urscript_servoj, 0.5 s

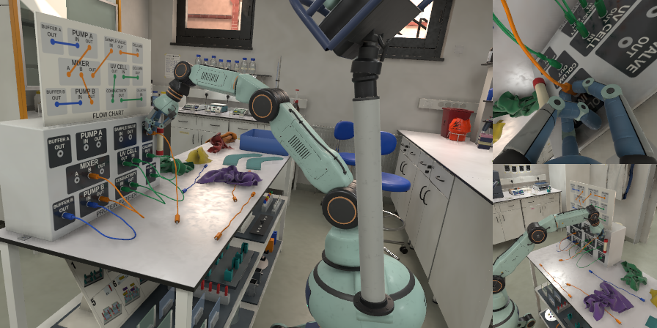R joints 16 31 42 21 70 -33, 685 -107 241, 49 16 -86, 83 23 52, 20, tips 0 27 102, 12 -3 141, -9 -12 138. Torso joints 145. Base. Camera 10 928 455, 27 -93 -25, -95 -29 8
servoj([0.2748, 0.5389, 0.7405, 0.3605, 1.2169, -0.5791])
rq_move(218)
set_thumb([0.000, 0.027, 0.102])
set_index([0.012, -0.003, 0.141])
set_middle([-0.009, -0.012, 0.138])
set_torso([0.145])
set_base([0.000, 0.000, 0.0000])

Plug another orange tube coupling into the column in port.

servoj([0.2800, 0.5049, 0.8027, 0.3678, 1.1858, -0.5937])
rq_move(227)
set_thumb([0.000, 0.027, 0.100])
set_index([-0.009, -0.004, 0.129])
set_middle([0.008, -0.006, 0.130])
set_base([0.000, 0.000, 0.0002])
